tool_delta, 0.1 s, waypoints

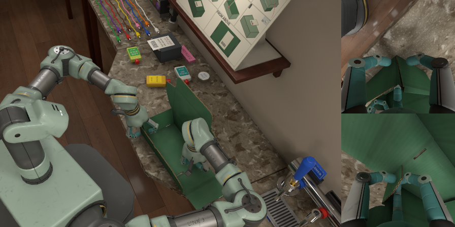R 162 1046 621, 12 99 11, -68 0 73, 0, tips 0 -13 130, 2 3 133, -8 2 133. L -37 1054 770, 27 96 9, -25 -2 97, 40, tips 0 28 134, 22 -13 133, -26 -17 133. Base. Camera 1075, 5 77 63, 100 -7 0

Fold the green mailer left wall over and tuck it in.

R504500509500502500513t500516490i479486475m524488476 L502502502500501499482t500498499i497502498m511508494 B500500500
